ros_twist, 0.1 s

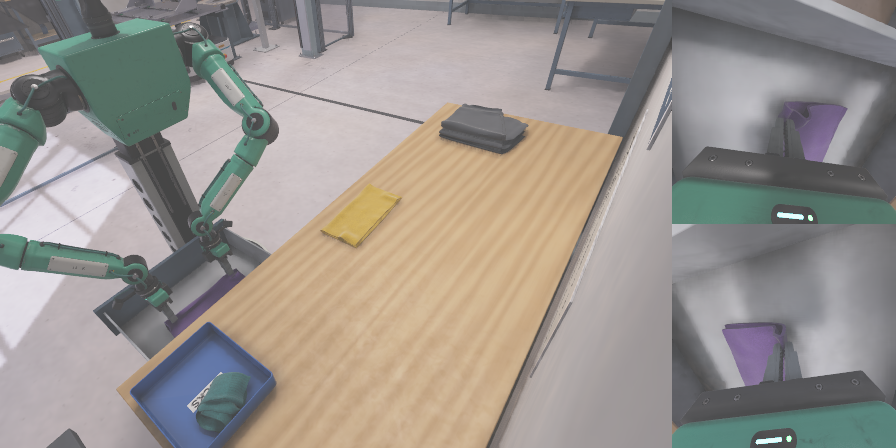R 437 -341 694, 26 1 -96, -96 -1 -26, 5. L 435 -108 695, 27 0 -96, 96 1 27, 3. Base. Camera 1349 -467 1646, -52 53 -67, 77 63 -10

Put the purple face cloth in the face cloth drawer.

right_twist: {linear: {x: -0.053, y: 0.002, z: 0.001}, angular: {x: 0.03, y: 0.52, z: 0.00}}
right_gripper: {position: 0.000}
left_twist: {linear: {x: -0.053, y: -0.007, z: 0.001}, angular: {x: -0.06, y: 0.62, z: 0.00}}
left_gripper: {position: 0.000}
cmd_vel: {linear: {x: 0.000, y: 0.000}, angular: {z: 0.00}}
